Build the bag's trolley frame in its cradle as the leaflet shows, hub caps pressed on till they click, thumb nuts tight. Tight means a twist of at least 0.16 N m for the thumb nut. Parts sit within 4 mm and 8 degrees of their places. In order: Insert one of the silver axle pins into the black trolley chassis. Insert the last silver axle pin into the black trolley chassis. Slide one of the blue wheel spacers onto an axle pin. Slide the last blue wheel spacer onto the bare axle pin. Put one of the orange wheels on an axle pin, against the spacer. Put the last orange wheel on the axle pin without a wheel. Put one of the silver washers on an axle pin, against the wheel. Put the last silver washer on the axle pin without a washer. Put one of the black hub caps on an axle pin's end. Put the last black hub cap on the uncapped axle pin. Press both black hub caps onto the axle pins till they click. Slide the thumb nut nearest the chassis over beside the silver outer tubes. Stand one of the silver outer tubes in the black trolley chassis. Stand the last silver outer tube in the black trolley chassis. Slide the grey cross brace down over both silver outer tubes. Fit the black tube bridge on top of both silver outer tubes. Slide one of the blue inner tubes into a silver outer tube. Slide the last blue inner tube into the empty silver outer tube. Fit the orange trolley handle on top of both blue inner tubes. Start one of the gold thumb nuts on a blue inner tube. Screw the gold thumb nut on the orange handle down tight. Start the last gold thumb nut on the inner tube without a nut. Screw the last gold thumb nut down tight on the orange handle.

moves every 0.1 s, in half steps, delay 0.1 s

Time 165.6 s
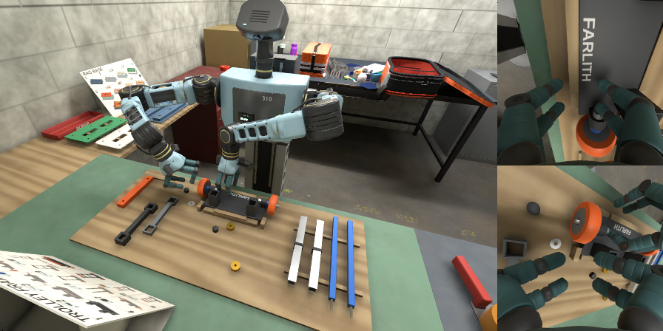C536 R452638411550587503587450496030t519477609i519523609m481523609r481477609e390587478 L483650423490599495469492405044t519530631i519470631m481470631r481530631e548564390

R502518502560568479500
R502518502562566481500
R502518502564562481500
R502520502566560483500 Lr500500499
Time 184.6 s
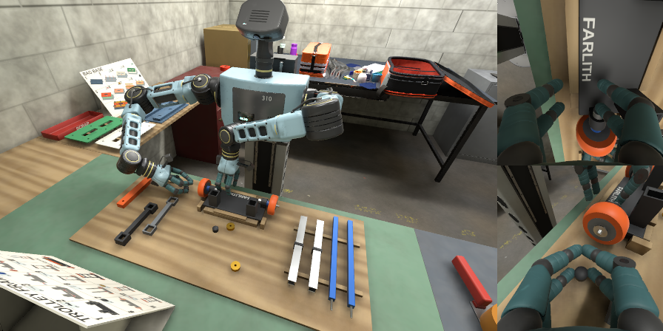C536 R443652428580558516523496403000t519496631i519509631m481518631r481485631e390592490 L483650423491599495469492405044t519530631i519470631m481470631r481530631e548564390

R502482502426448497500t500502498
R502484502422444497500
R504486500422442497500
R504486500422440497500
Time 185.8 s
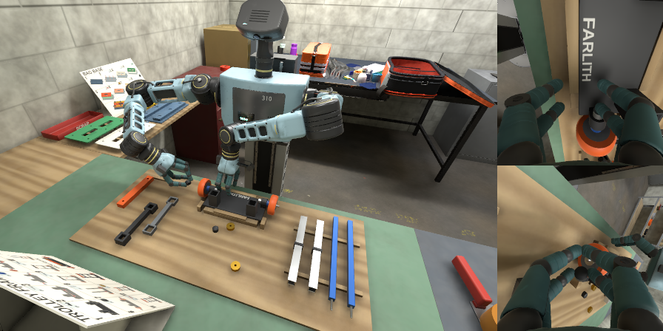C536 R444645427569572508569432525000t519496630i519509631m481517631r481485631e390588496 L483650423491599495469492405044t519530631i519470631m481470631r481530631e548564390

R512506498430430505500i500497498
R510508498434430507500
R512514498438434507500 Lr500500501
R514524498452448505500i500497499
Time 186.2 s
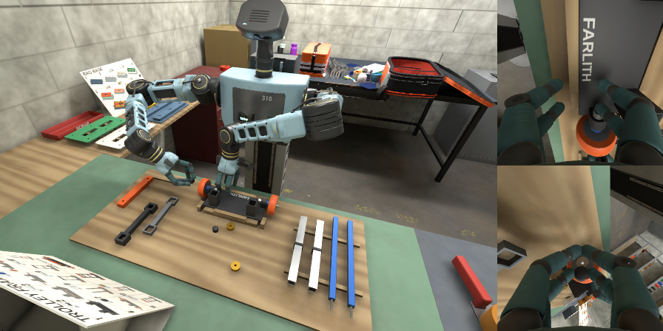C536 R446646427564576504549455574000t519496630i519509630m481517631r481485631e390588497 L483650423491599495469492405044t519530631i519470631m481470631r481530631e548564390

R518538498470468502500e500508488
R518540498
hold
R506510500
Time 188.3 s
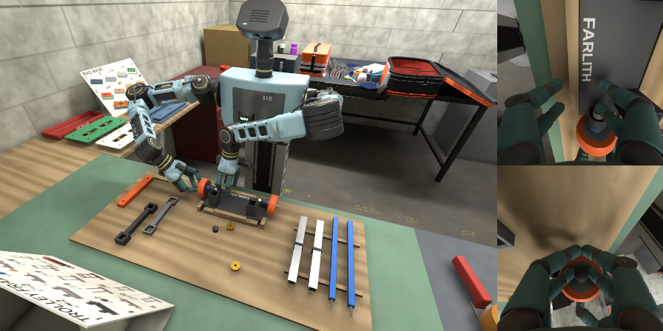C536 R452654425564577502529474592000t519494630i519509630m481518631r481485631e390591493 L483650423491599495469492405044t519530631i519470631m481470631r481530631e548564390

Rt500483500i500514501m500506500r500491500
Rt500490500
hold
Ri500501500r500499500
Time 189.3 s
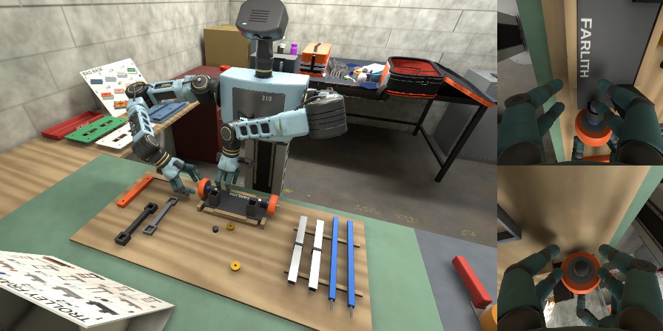C536 R450650425564577501529474592059t519461632i519537632m481537632r481463632e390590494 L483645422487599496469492405044t519530631i519470631m481470631r481530631e550562390

R488452500t500487499i500516499m500516499r500484499 L491452404531504564500
R496474500 L490472384533504570500
L486490366529502564500
L482504356523500548500
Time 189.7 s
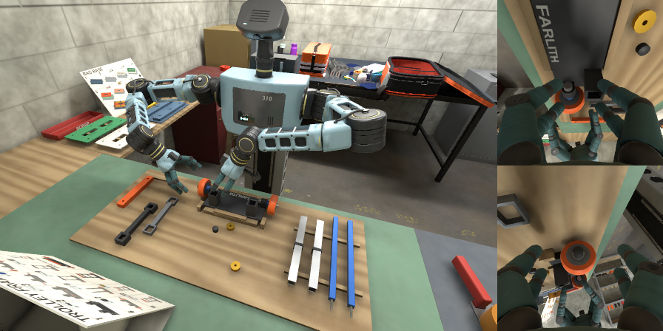C536 R447642425564577501529474592098t519443631i519557631m481557631r481443631e389587496 L480637407455588514468498405044t519530631i519470631m481470631r481530631e575569386

L478524358512500530500
L478542376
L483556416
L489556456
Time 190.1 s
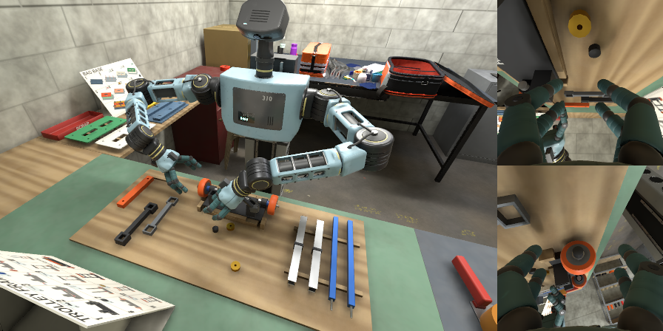C536 R447643425564577502529474592099t519442631i519558631m481558631r481442631e389587496 L476641384441578521468501405044t519530631i519470631m481470631r481530631e583582386

L496540488
L500520500
hold
hold
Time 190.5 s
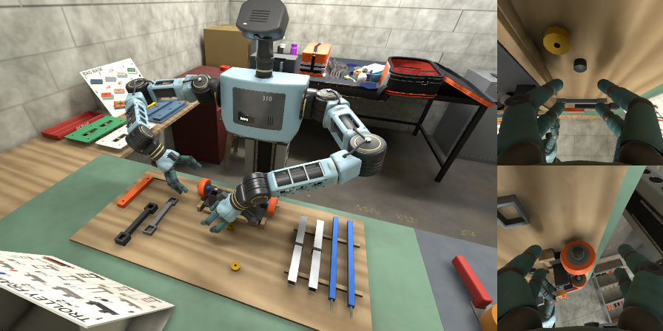C536 R447642425564577502529474592099t519442631i519558631m481558631r481442631e389587496 L475648381440578520468500405044t519530631i519470631m481470631r481530631e581587386

hold
hold
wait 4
L498512504500498500500t500495500i500505500m500505500r500494500
L496524504
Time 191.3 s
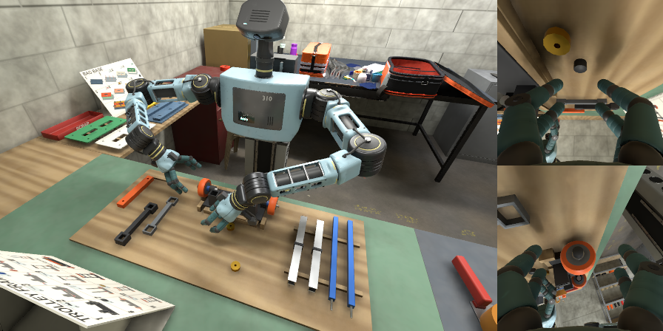C536 R447643425564577502529474592099t519442631i519558631m481558631r481442631e389587496 L475648381440578520468500405043t519530631i519470631m481470631r481530631e581587386

L494536506t500495500i500505500m500506500r500494500
L494536504t500495500i500506500m500506500r500494500
L498532504t500495500i500506500m500506500r500494500
L500522502t500495500i500506500m500506500r500494500e494504500
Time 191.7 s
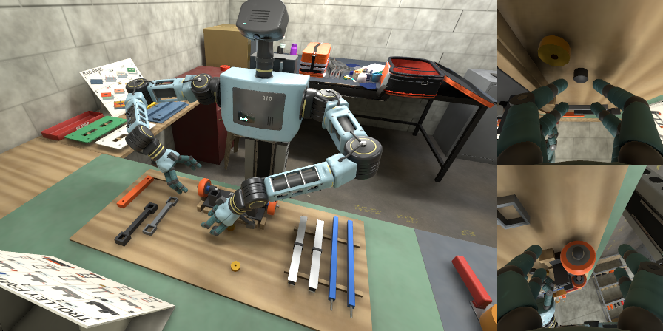C536 R447643425564577502529474592099t519442631i519558631m481558631r481442631e389587496 L474654381440578520469500405030t519523631i519477631m481477631r481522631e579589386

Lt500495500i500506500m500506500r500494500
Lt500495500i500506500m500506500r500494500
Lt500495500i500506500m500506500r500494500
Lt500495500i500506500m500506500r500494500
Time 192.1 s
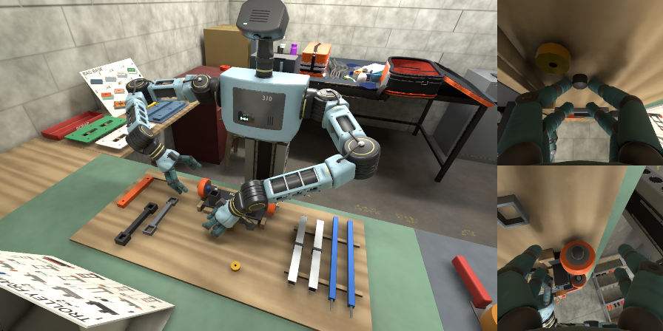C536 R447642425564577502529474592099t519442631i519558631m481558631r481442631e389587496 L474655382440578520469500405019t519517631i519482632m481484631r481515632e578589386

Lt500499500i500502500m500506500r500494500
Lt500501500i500502499m500506500r500494500
L500504500i500502499m500506500r500494500
Lm500506500r500495500
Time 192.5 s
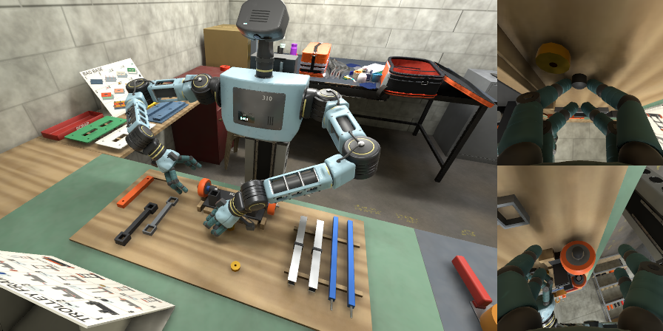C536 R447643425564577502529474592099t519442631i519558631m481558631r481442631e389587496 L474655382440578520469501405018t519516631i519482632m481491631r481508632e578589386

Lt500496499i500507498m500504498r500496498
Lt500493497i500512496m500508495r500492495
Lt500490496i500516494m500512493r500488493
Lm500511494
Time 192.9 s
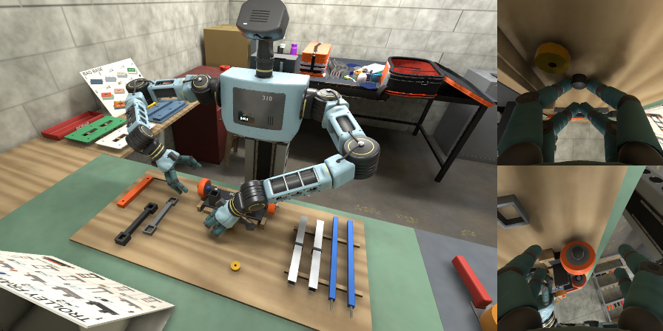C536 R447643425564577502529474592099t519442631i519558631m481558631r481442631e389587496 L473656381440578520469501405015t518514630i519483631m481494631r481506631e578589386

hold
Lt500493498
R502488500 L502490500
R504470500498500504500 L502470500500498500500
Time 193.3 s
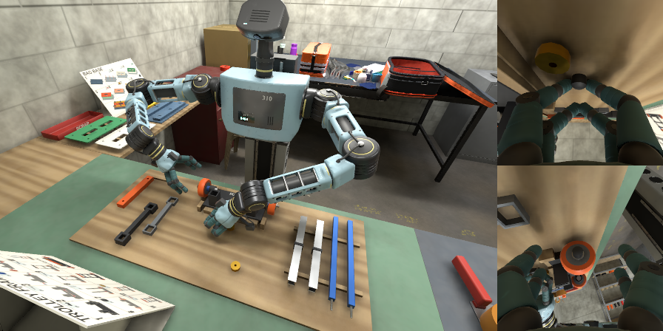C536 R447642425564577502529474592099t519442631i519558631m481558631r481442631e389587496 L473656382440578520469501405015t518514630i519483631m481494630r481505630e578590386

R526452500498500510500 L502440500508488500500t500493498i500513496m500508496r500491496
R560444499496498516500 L506410502520472498500t500496499i500508498m500504498r500495498
R600450499496498524500 L512390504532456496500i500506498m500503498r500496498
R628464496494498530500 L524384506542444493500i500507498m500504498
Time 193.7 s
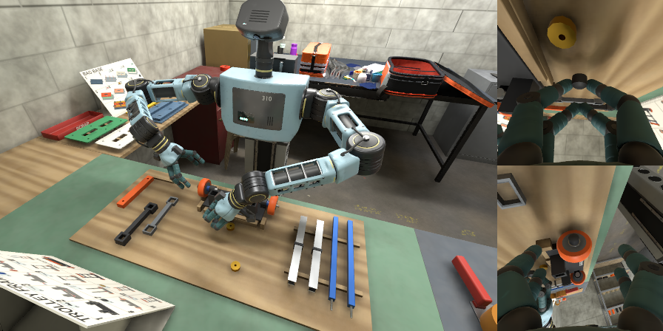C536 R452635425559581501530477593099t519442631i519558631m481558631r481442631e389586495 L474645381439577519479507403015t518515631i519483631m481493630r481506630e580585386

R644478496493498536500e518536358 L538392507550436493500t500495498i500509497m500506497r500494497
R650488496491498540500e541532321 L556406511554434493500t500494498i500511497m500508497r500493497
R652494496491498542500 L570424515556432493500t500493497i500512496m500509496r500492496
R652498496491498542500 L582442519558432493500t500492497i500513495m500510495r500490495
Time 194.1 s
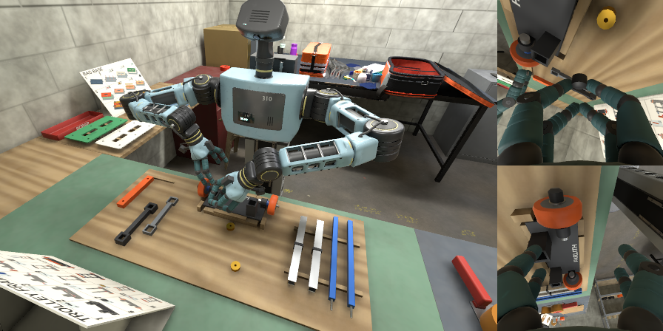C536 R476632424540592499532487594099t519442631i519558631m481558631r481442631e392592474 L480628382436575517516534407015t518515631i519483631m481493630r481505630e588576387

R650508496493498540500 L588460521560432493500i500514495m500511495r500489495
R648524496493496538500 L592474523560432493500t500492497
R624550498494496534500 L594486523562432493500
R586580501494498528500 L592494523562432495500
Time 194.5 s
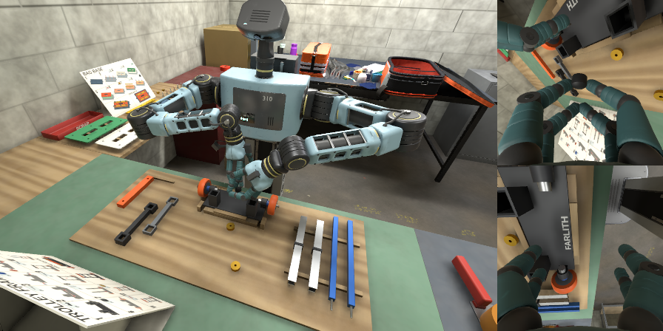C536 R500635422517599496532499595099t519442631i519558631m481558631r481442631e413593439 L495621385432572515550560437015t518514631i519484631m481494630r481505630e604572394

R552588499496498518500 L590498523564434495500
R536574497 L588500523564434495500
R526546496498500502500 L588502523566436495500
R516524498 L590504523566436495500
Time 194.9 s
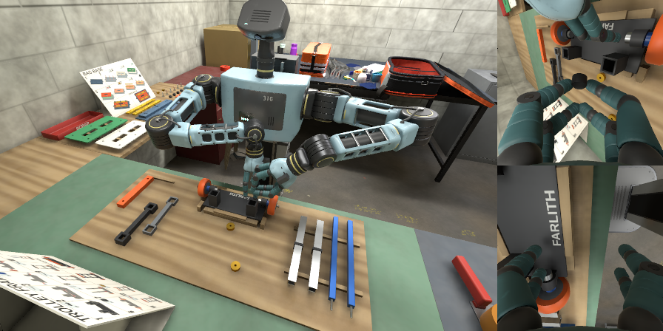C536 R510648421505600494531504595099t519442631i519558631m481558631r481442631e430596429 L511620388428568512567573486015t518514631i519484631m481494630r481505630e620574406

R506508500500500500500 L594508523566436497500
L594516523566438497500
L592530523566438497500
L586548523568440497500
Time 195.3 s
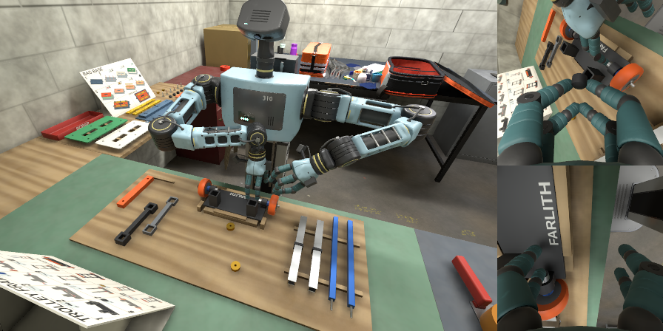C536 R511649421505600494531504595099t519442631i519558631m481558631r481442631e432598428 L526622392425565510563567539015t518514631i519484631m481494630r481505630e632580424

L574572523566442497500e525526590
L556594521566444499500e515514560
L536610517558450499500e504498520
L516618512550458499500
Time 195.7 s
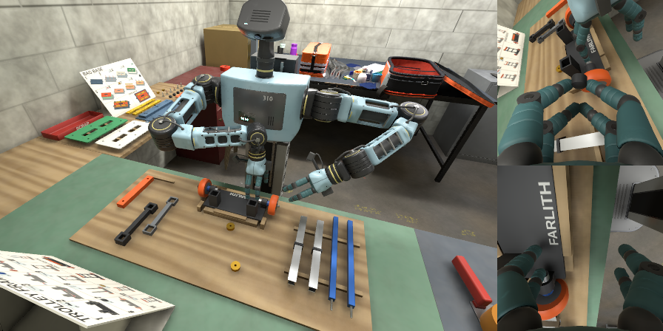C536 R511650421505600494532505595099t519442631i519558631m481558631r481442631e432598428 L538634395422561509543543579014t518514631i519484631m481494630r481505630e637584439

L502610508536472497500
L496590506520484498500
Rr500500501 L496562506
hold
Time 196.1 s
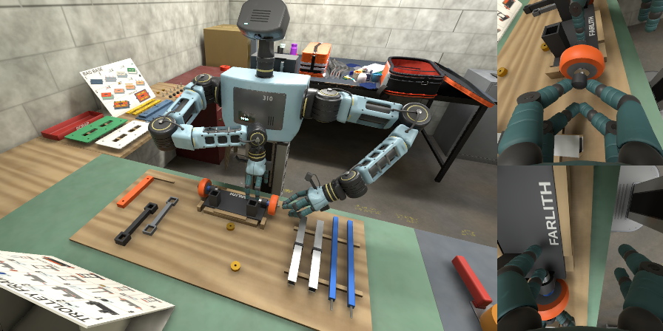C536 R511650421505600494532505595099t519442631i519558631m481558631r481442631e432597428 L539652396420560509529526592015t518514631i519484631m481494630r481505630e636583435

L500512504
Lt500495499i500511496m500507497r500493497
Lt500497499i500507497m500503498r500497498
Rr500501500
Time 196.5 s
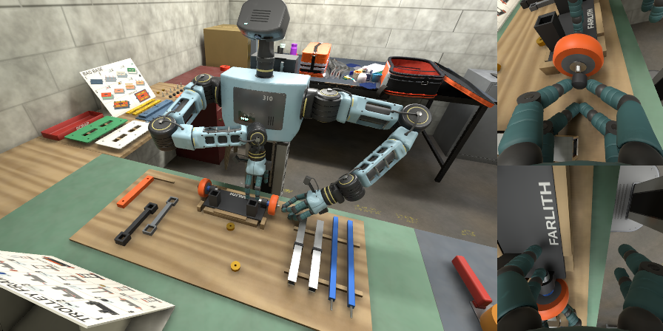C536 R511649421505600493532505595099t519442631i519558631m481558631r481442632e432597428 L539655397421560508529525592015t518515631i519484631m481493630r481505630e635583432

Li500507498
Rr500501499 Lm500504499
L496498502
hold
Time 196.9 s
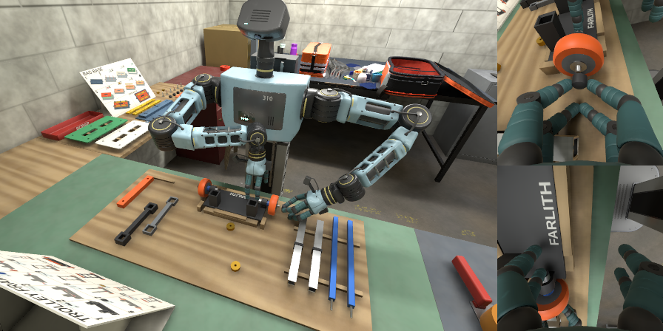C536 R511650421505600493532505595099t519442631i519558631m481558631r481442631e432597428 L539655396421560508529525592016t518515631i519483631m481493630r481506630e635583432

L496498502
hold
hold
L498500502500500502500
Rr500500501 L496502502502498506500
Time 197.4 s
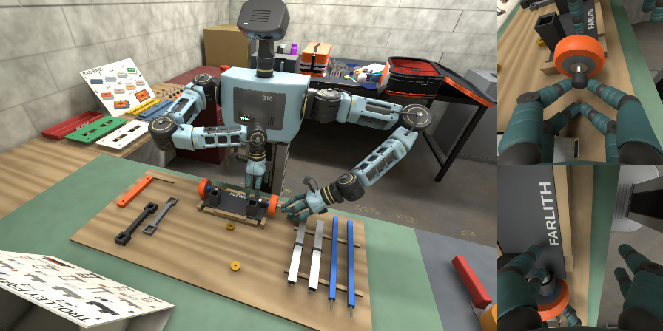C536 R511650421505600494532504595099t519442631i519558631m481558631r481442631e432597428 L538655396421560508529526592016t518515631i519483631m481493630r481506630e635583432

L492502502502496508500
L488500502
L486498504
L486498506
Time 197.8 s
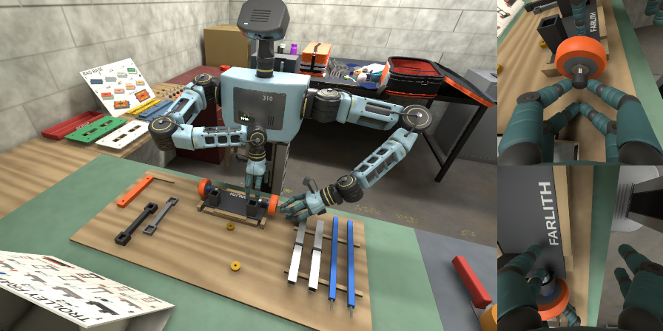C536 R511650421505600494532505595099t519442631i519558631m481558631r481442631e432597428 L537655396418557507526526593016t518515631i519483631m481493630r481506630e635583431

L486498508
L490498506
hold
hold
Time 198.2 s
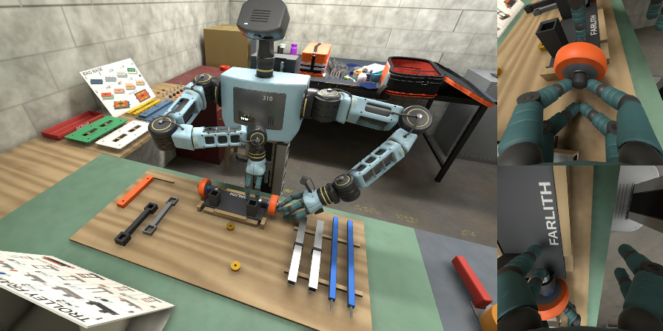C536 R511650421505600493532505595099t519442631i519558631m481558631r481442631e432597428 L535655397418557507526526593016t518515631i519483631m481493630r481506630e634584430

hold
Lt500498499i500504498m500502499r500497499
Lt500499500i500501500m500501500r500499500
Lt500502500i500498500m500498500r500502500
Rr500500499 Lt500504500i500496500m500496500r500504500
Lt500508500i500492500m500488500r500512500
Lt500508500m500485500r500515500
Lt500504500i500497499
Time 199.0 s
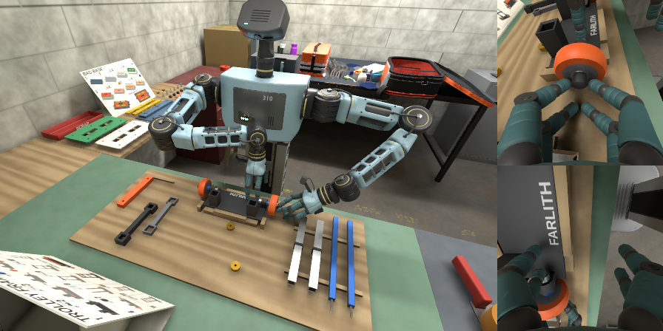C536 R511650421505600494532505595099t519442631i519558631m481558631r481442631e432597428 L535655397418557507526526593025t518520631i519479632m481488631r481511630e634584430

Lm500493500r500512501
Lr500511502
Rr500500501 Lr500512502
Lr500512502
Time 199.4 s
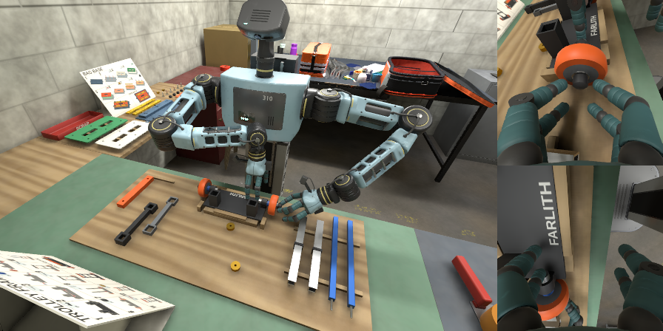C536 R511650421505600494532504595099t519442631i519558631m481558631r481442631e432597428 L535654397418557507526526593032t518524631i519476631m481476631r481519629e634584430

Lr500513502
Lr500513502
Lr500514503
Lr500514503
Lr500515503
Lt500504500i500496500m500496500r500519502
L508490502t500516500i500484500m500484500r500534500
L522474496t500527500i500473500m500473500r500550495
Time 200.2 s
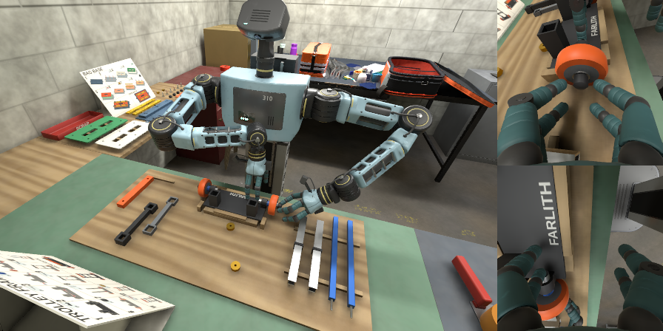C536 R511650421505600493531505595099t519442631i519558631m481558631r481442631e432597428 L535654397418557507526526593036t518526631i519474631m481474631r481523630e634583430

L528456470508500508500t500528500i500471500m500470500r500557490
R500500502 L525440438516502518500r500546486
L511434406528504532500r500505500
Rr500501500 L498434384537506539500r500484507
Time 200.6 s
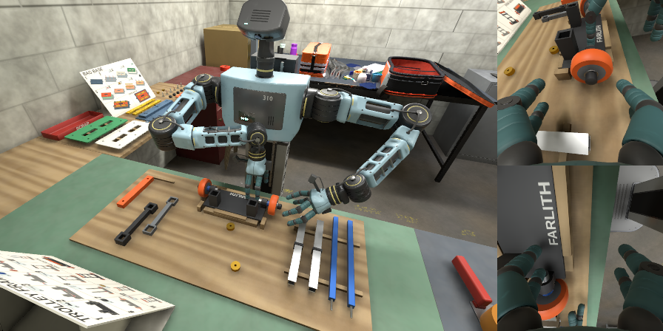C536 R512650421505600493532505595099t519442631i519558631m481558631r481441631e432597428 L539647391416552511525521594095t518556631i519445631m481444631r481580622e635583433

L488440374541506543500t500501500i500498500r500479509
L482442372539506541500r500486504
L482450390531506536500r500493502
L485458414520504526500
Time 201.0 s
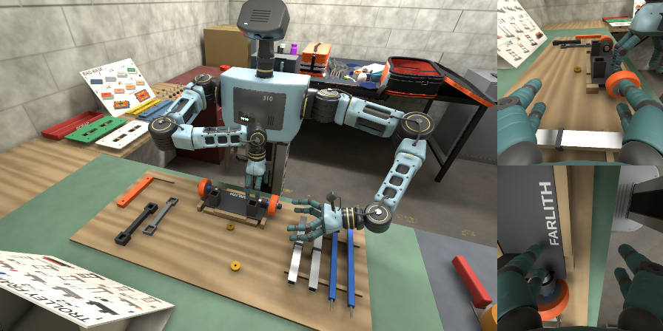C536 R511650421505600493532505595099t519442631i519558631m481558631r481442631e432597428 L538636370407528524527504596100t518558631i519442631m481442631r481560631e627583415

L489474448512502516500
L494486476
Rr500500499
L498498500
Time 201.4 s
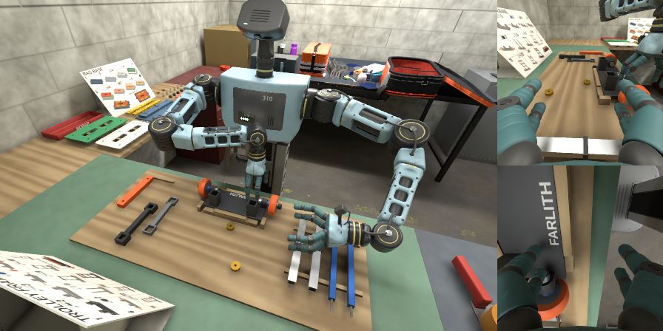C536 R511650421505600493532505595099t519442631i519558631m481558631r481442631e432597428 L536632361405517528528500596100t518558631i519442631m481442631r481558631e619585406

hold
hold
hold
Rr500500501
L500500504
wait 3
R500498502 L500498502
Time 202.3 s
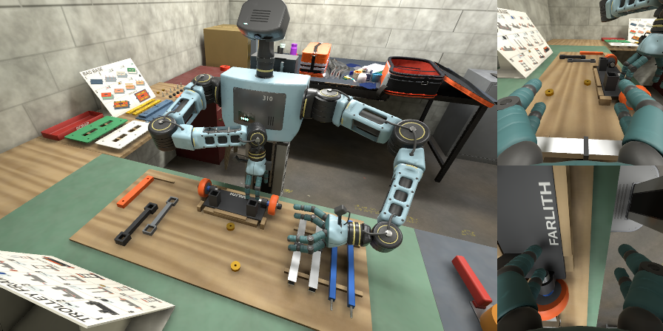C536 R511650421505600494531505595099t519442631i519558631m481558631r481442631e432597428 L536632361405517527528500596100t518558631i519442631m481442631r481558631e619585406

R500490502e498486500 L500488502e498490498
R500476502e498472500 L500474502e498474498
R500458502e498454500 L500458502e498458498
R500444502e498444500 L498444504e498446498
R498432502e498438500 L498430504e502440500
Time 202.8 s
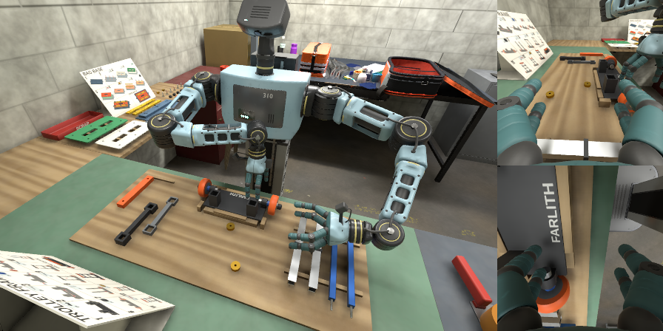C536 R512646421505600494531504595099t519442631i519558631m481558631r481442631e432594428 L536629361405517527528500596100t518558631i519442631m481442631r481558631e619582406

R498428502e498436500 L498426504e502438502
R498434504e498440500 L498432502e500440500
R498438504e500442500 L498438502e498442498
R498442502e500442500 L498440502e498442498
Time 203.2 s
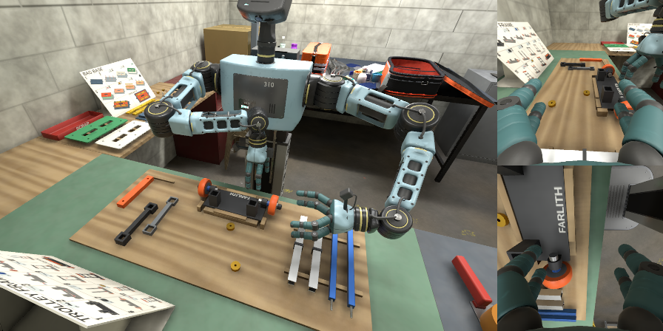C536 R512635421505600494531504595099t519442631i519558631m481558631r481442631e432583428 L536617361405517527528500596100t518558631i519442631m481442631r481558631e620571406

R498444502e500444500 L498444502e498444498
R498446502e500446500 L500444502e498446498
R498448502e500448500 L500448502e498448498
R498448502e500448500 L498446504e498448498
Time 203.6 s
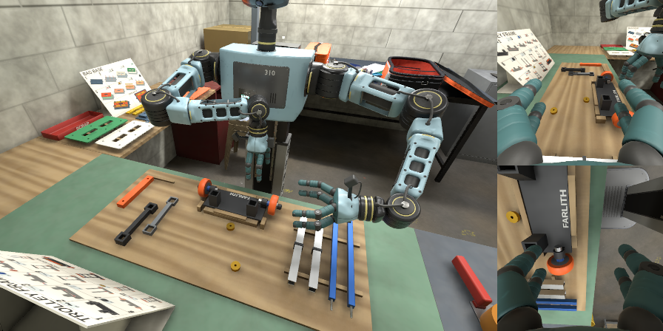C536 R512625421505600494531504595099t519442631i519558631m481558631r481442631e432573428 L536608361405517527528500596100t518558631i519442631m481442631r481558631e619562406

R500450502e500450500 L498450504e498450498
R500458504e500452502 L498458504e496452496
R500472504e500466502 L500472502e494464494
hold
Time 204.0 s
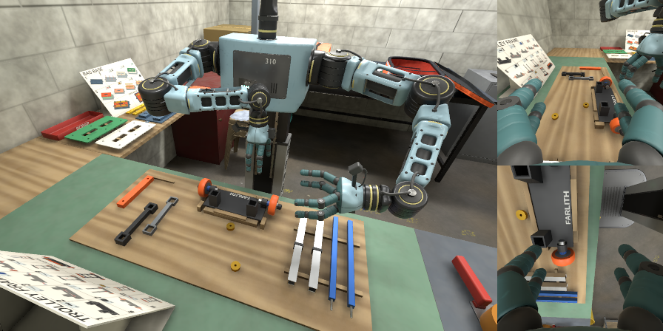C536 R512617421505600494531504595099t519442631i519558631m481558631r481442631e432565428 L536599361405517527528500596100t518558631i519442631m481442631r481558631e619553406

R498496502
hold
hold
hold
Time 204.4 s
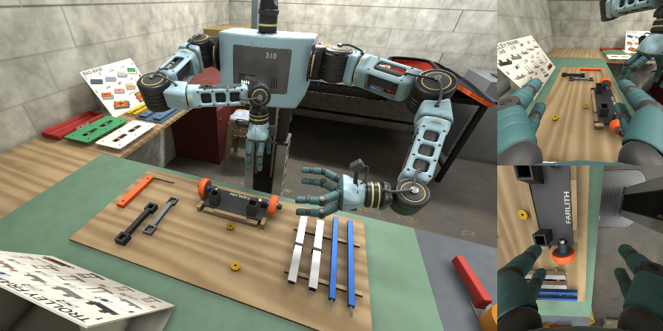C536 R512615421505600494531504595099t519442631i519558631m481558631r481442631e432562428 L536598361405517527528500596100t518558631i519442631m481442631r481558631e619550405

hold
R490480504 L496504512486502498500
R478466506500494500500 L492510520468506498500
R452472509500476502500 L490518532446512499500
R426494511498454504500 L489522538428516499500
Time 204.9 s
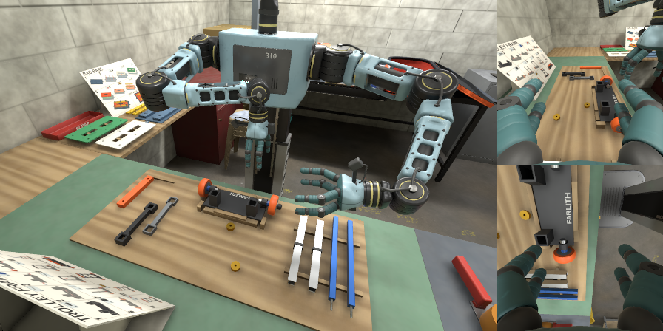C536 R510612421506600494529504596099t519442631i519558631m481558631r481442631e429560429 L536599363406520527530510595100t518558631i519442631m481442631r481558631e620550407

R412520511498434506500 L487526542416522499500
R410536511500420508500 L489526540408528497500
R418542509500414508500 L489524538406534497500
R424544509500412508500 L490522534406536497500
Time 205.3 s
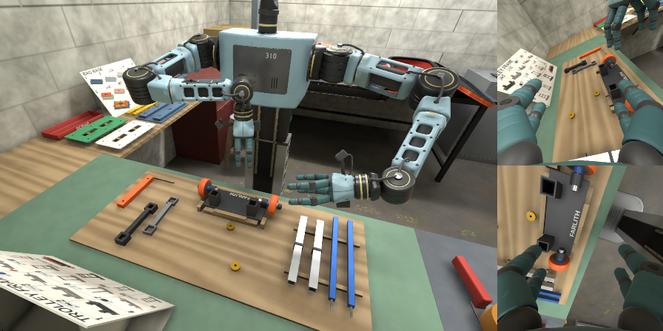C536 R497614422505600495497505600099t519442631i519558631m481558631r481442631e419559435 L534604368409532526539547579100t518558631i519442631m481442631r481558631e623550410

R428542509500410508500 L490520534410540497500
R428544509500410508500 L490518534412544497500
R428544507502410506500 L490518532412548495500
R428548507502412506500 L490518530416550495500
